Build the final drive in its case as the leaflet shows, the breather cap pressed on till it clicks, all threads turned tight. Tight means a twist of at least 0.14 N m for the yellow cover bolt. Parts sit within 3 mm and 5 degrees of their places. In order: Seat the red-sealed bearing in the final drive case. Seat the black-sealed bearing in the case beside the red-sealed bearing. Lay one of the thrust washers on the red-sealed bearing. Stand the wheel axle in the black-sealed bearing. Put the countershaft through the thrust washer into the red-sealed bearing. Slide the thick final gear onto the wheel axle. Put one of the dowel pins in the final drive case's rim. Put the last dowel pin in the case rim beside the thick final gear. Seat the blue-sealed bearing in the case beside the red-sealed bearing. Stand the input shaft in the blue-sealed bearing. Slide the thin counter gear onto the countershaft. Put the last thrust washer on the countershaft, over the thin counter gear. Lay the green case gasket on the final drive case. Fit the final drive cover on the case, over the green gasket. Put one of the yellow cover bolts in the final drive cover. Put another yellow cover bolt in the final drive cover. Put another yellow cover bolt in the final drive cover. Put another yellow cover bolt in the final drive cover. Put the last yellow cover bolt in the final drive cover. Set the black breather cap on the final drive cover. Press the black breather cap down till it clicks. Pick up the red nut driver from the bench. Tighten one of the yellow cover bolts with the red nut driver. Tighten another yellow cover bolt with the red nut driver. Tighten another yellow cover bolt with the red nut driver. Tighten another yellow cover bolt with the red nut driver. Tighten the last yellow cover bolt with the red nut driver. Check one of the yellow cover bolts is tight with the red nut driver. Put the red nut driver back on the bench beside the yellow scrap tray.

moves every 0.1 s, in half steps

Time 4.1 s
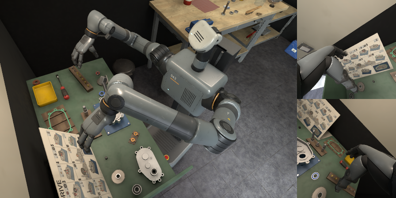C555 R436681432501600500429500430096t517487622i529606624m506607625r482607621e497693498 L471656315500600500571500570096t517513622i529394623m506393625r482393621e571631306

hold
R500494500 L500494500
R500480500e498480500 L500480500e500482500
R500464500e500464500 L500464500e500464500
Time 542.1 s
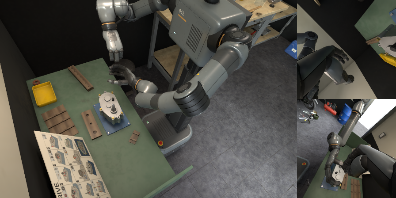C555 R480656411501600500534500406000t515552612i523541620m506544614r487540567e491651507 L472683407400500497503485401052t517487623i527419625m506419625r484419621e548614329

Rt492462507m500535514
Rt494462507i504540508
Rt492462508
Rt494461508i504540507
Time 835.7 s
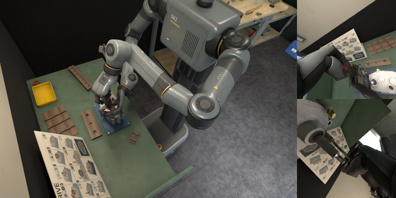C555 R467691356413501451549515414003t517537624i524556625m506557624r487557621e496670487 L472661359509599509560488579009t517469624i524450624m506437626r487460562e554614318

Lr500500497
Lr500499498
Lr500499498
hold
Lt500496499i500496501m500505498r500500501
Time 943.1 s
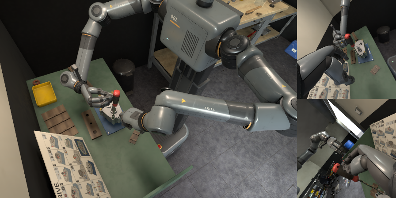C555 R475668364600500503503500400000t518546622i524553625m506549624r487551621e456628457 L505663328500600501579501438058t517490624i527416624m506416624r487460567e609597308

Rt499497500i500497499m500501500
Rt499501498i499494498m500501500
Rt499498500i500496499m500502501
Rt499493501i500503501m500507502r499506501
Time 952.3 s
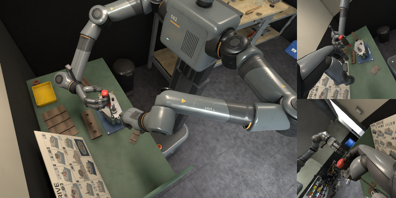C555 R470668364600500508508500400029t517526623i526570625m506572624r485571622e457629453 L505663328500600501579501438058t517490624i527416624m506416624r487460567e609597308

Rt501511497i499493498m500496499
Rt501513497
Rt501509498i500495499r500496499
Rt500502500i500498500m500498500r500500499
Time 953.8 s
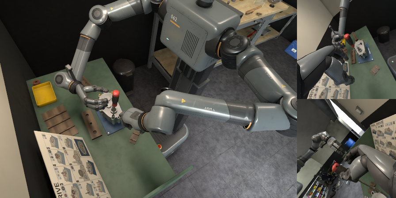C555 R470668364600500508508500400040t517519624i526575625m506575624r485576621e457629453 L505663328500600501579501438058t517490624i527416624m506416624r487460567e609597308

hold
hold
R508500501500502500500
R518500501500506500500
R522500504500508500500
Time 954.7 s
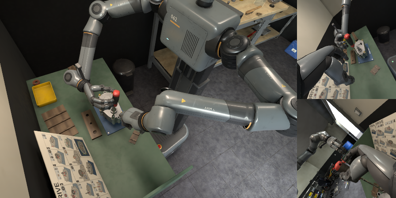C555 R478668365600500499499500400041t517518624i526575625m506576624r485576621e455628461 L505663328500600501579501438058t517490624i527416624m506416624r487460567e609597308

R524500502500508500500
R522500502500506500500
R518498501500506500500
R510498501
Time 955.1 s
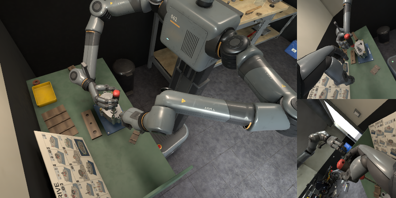C555 R482668365600500494494500400041t517518624i526575625m506576624r485576621e455628466 L505663328500600501579501438058t517490624i527416624m506416624r487460567e609597308

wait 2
R500500500
Rt500505500i500497500m500497500r500498500
Rt500507500i499494500m500495500r500495500
hold
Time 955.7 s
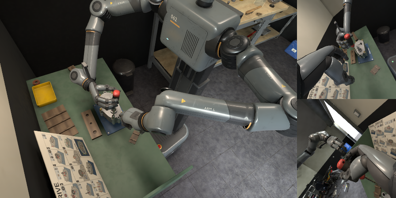C555 R482668365600500494494500400035t517522624i526573625m506573624r485574621e455628467 L505663328500600501579501438058t517490624i527416624m506416624r487460567e609597308

Rt500504500i500495500m500495500r500496500
Rt500505499i500497499m500499500r500496500
Rt501515496i499492498m500496499
Rt500502500i500498500m500499500
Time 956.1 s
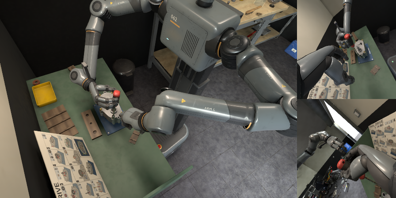C555 R482668365600500494494500400027t517527623i525568624m506571625r485570621e455628467 L505663328500600501579501438058t517490624i527416624m506416624r487460567e609597308

Rt501508498i500495499m500496499
Rt502514496i499491498m500494498
Rm500493498
Rt501511498i499494499m500495499
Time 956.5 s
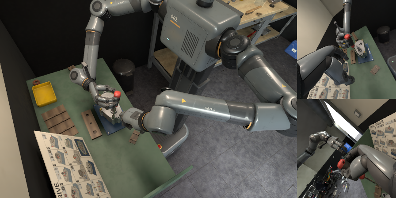C555 R482668365600500494494500400020t517530622i525563624m506570624r485571621e455628467 L505663328500600501579501438058t517490624i527416624m506416624r487460567e609597308

R502502500500500500500t500506499i500499500m500496500r501494500
Rt500503500r501491500
hold
Rt500503500i500501500r501492499
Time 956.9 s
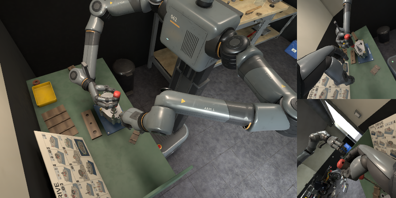C555 R482668364600502494494499400022t517528623i525562624m506571625r485569622e455628466 L505663328500600501579501438058t517490624i527416624m506416624r487460567e609597308

hold
Rt500503499r500496499
Rt500502499r500497499
hold
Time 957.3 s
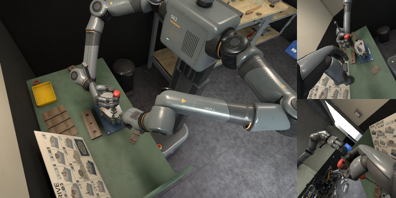C555 R482668365600501494494499400023t517527623i525564624m506569625r486568622e455628466 L505663328500600501579501438058t517490624i527416624m506416624r487460567e609597308

Rt500501500i500502500r500500499
Rt500501500m500498499
Ri500502500m500498500
R500500500
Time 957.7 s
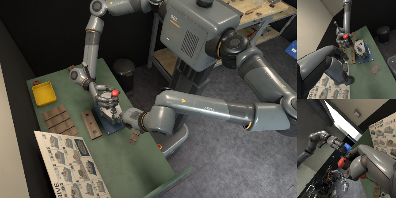C555 R482668365600501494494500400024t517526624i525566624m506568624r486568621e455628467 L505663328500600501579501438058t517490624i527416624m506416624r487460567e609597308

R500500500t500501500
hold
hold
hold
hold
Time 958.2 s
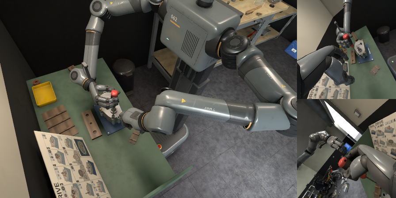C555 R482668365600500494494500400024t517527624i525567624m506567625r486568621e455628467 L505663328500600501579501438058t517490624i527416624m506416624r487460567e609597308

hold
hold
hold
hold
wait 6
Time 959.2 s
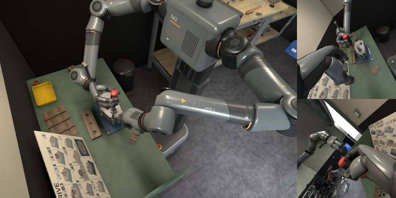C555 R482668365600500494494500400023t517527624i525567624m506567625r486568621e455628467 L505663328500600501579501438058t517490624i527416624m506416624r487460567e609597308

hold
Rt500499500i500501501
hold
Ri500501500
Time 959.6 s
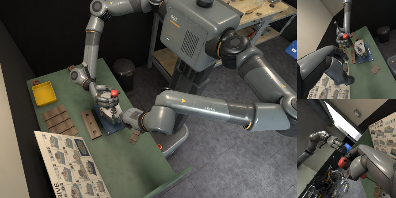C555 R482668365600500494494500400025t516526624i525568625m506567625r486568621e455628467 L505663328500600501579501438058t517490624i527416624m506416624r487460567e609597308

hold
hold
hold
hold
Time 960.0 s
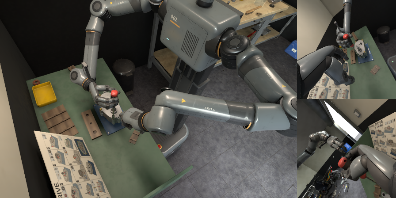C555 R482668365600500494494500400025t516526624i525568624m506567625r486568621e455628467 L505663328500600501579501438058t517490624i527416624m506416624r487460567e609597308

hold
hold
hold
hold
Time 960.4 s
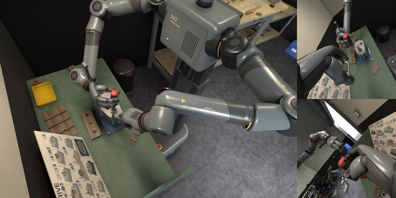C555 R482668365600500494494500400025t516526624i525568624m506567625r486568621e455628467 L505663328500600501579501438058t517490624i527416624m506416624r487460567e609597308

hold
hold
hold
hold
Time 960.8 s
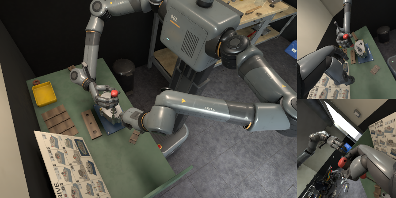C555 R482668365600500494494500400025t516526624i525568624m506567625r486568621e455628467 L505663328500600501579501438058t517490624i527416624m506416624r487460567e609597308

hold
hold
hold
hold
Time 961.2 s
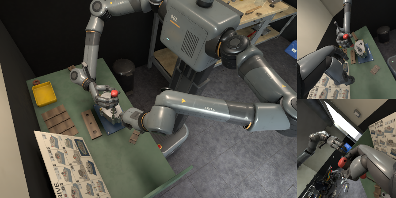C555 R482668365600500494494500400025t516526624i525568624m506567625r486568621e455628467 L505663328500600501579501438058t517490624i527416624m506416624r487460567e609597308

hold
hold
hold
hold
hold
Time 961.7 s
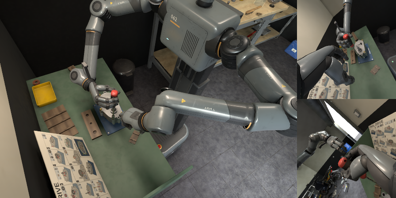C555 R482668365600500494494500400025t516526624i525568624m506567625r486568621e455628467 L505663328500600501579501438058t517490624i527416624m506416624r487460567e609597308

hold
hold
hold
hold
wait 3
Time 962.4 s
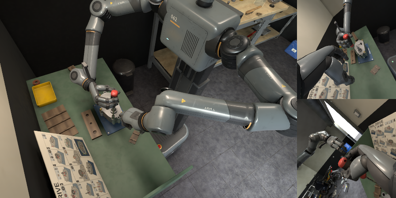C555 R482668365600500494494500400025t516526624i525568624m506567625r486568621e455628467 L505663328500600501579501438058t517490624i527416624m506416624r487460567e609597308

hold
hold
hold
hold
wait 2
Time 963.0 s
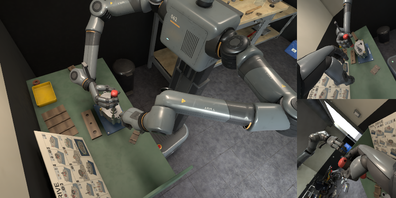C555 R482668365600500494494500400025t516526624i525568624m506567625r486568621e455628467 L505663328500600501579501438058t517490624i527416624m506416624r487460567e609597308

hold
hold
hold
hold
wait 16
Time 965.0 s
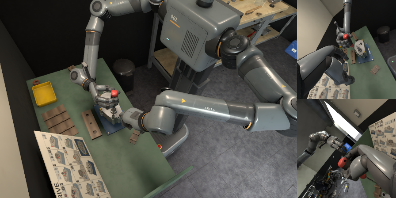C555 R482668365600500494494500400025t516526624i525568624m506567625r486568621e455628467 L505663328500600501579501438058t517490624i527416624m506416624r487460567e609597308

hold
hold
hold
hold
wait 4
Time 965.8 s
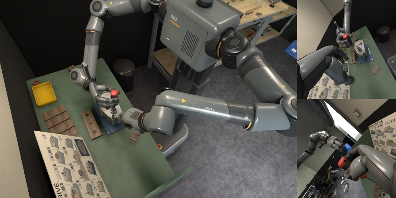C555 R482668365600500494494500400025t516526624i525568624m506567625r486568621e455628467 L505663328500600501579501438058t517490624i527416624m506416624r487460567e609597308

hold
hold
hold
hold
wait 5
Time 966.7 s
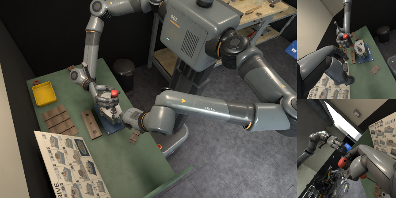C555 R482668365600500494494500400025t516526624i525568624m506567625r486568621e455628467 L505663328500600501579501438058t517490624i527416624m506416624r487460567e609597308

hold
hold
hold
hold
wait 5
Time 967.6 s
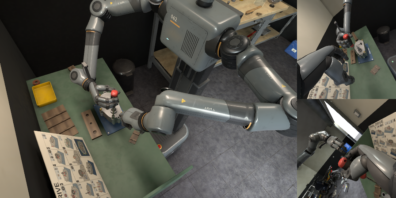C555 R482668365600500494494500400025t516526624i525568624m506567625r486568621e455628467 L505663328500600501579501438058t517490624i527416624m506416624r487460567e609597308

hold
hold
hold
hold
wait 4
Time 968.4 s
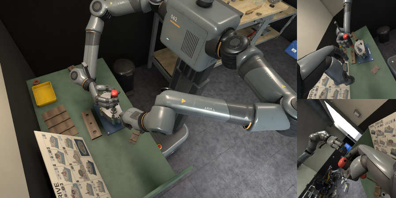C555 R482668365600500494494500400025t516526624i525568624m506567625r486568621e455628467 L505663328500600501579501438058t517490624i527416624m506416624r487460567e609597308

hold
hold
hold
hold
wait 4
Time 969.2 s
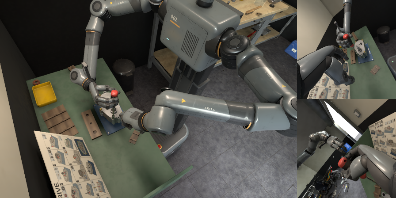C555 R482668365600500494494500400025t516526624i525568624m506567625r486568621e455628467 L505663328500600501579501438058t517490624i527416624m506416624r487460567e609597308

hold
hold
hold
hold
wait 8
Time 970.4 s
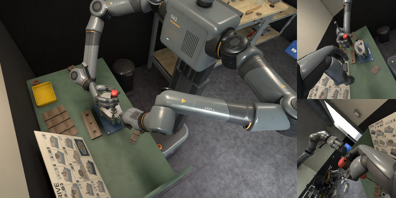C555 R482668365600500494494500400025t516526624i525568624m506567625r486568621e455628467 L505663328500600501579501438058t517490624i527416624m506416624r487460567e609597308

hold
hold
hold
Rt500501500m500498500r500499500
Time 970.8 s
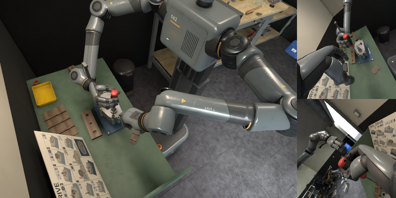C555 R482668365600500494494500400025t516526624i525568624m506567625r486568621e455628467 L505663328500600501579501438058t517490624i527416624m506416624r487460567e609597308

Rt500505500i500496500m500494500r500495500
hold
Rt500505500i500496500m500494499r500495500
Rt500506500i500495500m500493499r501494500
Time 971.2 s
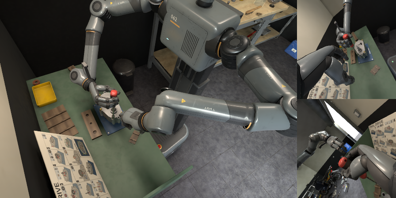C555 R482668365600500494494500400018t516529624i525565625m506562625r486564622e455628467 L505663328500600501579501438058t517490624i527416624m506416624r487460567e609597308

Rm500493499r501494499
Rt500506500i500495500r501493499
Rt501507499i500495500m500494499r501493499
Rt501507499i500495500m500494499
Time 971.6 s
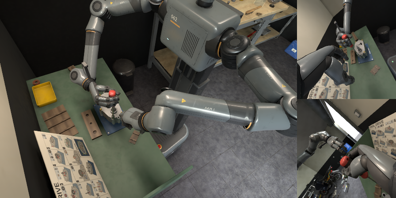C555 R482668365600500494494500400008t516533624i525560625m506556625r486559622e455628467 L505663328500600501579501438058t517490624i527416624m506416624r487460567e609597308

Rt501507500i499494500m500495500r501493499
Ri500499500
hold
Rt500509497i500494498m500496498r501493499
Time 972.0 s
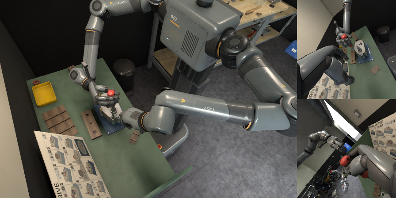C555 R482668365600501494494500400005t517535625i524558625m506554626r487557622e455628467 L505663328500600501579501438058t517490624i527416624m506416624r487460567e609597308

Rt501510497i499493499m500495498r501491499
Ri499493499r501493498
hold
hold
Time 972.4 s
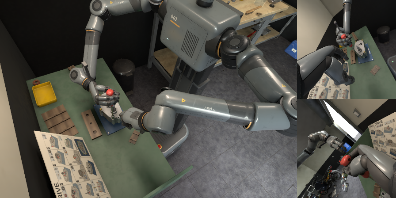C555 R482668365600501494494501400000t517536624i524554625m506550624r487553622e455628467 L505663328500600501579501438058t517490624i527416624m506416624r487460567e609597308

hold
hold
hold
hold
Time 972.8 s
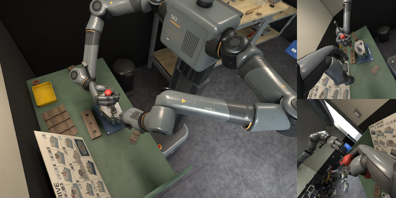C555 R482667365600501494494500400000t517538624i524556626m506550624r487550621e455628467 L505663328500600501579501438058t517490624i527416624m506416624r487460567e609597308

Rt500507498r500497500
Rr500499500
Rr500502500
hold
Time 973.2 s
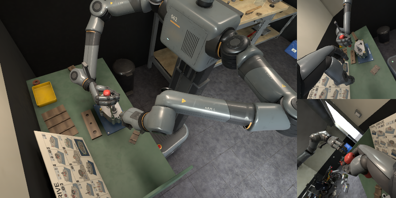C555 R482668365600501495495499400000t518542623i524556626m506549624r487550621e455628466 L505663328500600501579501438058t517490624i527416624m506416624r487460567e609597308

hold
Rt499502500m500501500
Rt499501500
hold
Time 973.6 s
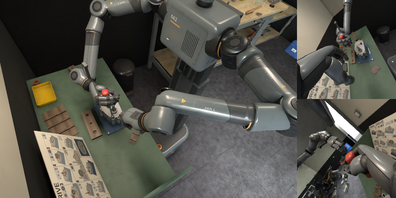C555 R482668365600500494494499400000t519543623i524557626m506549624r487551621e455628466 L505663328500600501579501438058t517490624i527416624m506416624r487460567e609597308

Rt498502499
Rt498501500
Rm500501500
hold
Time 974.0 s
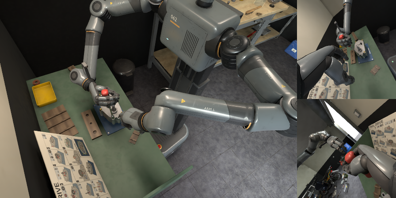C555 R482668365600500494494500400000t518542623i524556626m506549624r487552621e455628467 L505663328500600501579501438058t517490624i527416624m506416624r487460567e609597308

hold
hold
hold
hold
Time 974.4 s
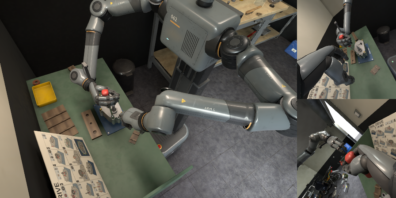C555 R482668365600500494494500400000t518542623i524556626m506549624r487552621e455628467 L505663328500600501579501438058t517490624i527416624m506416624r487460567e609597308

hold
Rt499502499
hold
hold
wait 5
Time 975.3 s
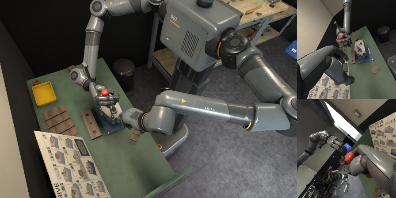C555 R482668365600500494494500400000t518543622i524556626m506549624r487552621e455628467 L505663328500600501579501438058t517490624i527416624m506416624r487460567e609597308

hold
hold
hold
hold
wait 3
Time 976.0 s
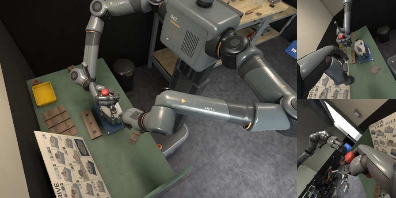C555 R482668365600500494494500400000t518543622i524556626m506549624r487552621e455628467 L505663328500600501579501438058t517490624i527416624m506416624r487460567e609597308

hold
hold
hold
hold
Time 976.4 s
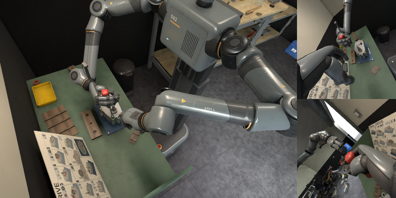C555 R482668365600500494494500400000t518543622i524556626m506549624r487552621e455628467 L505663328500600501579501438058t517490624i527416624m506416624r487460567e609597308

hold
hold
hold
hold
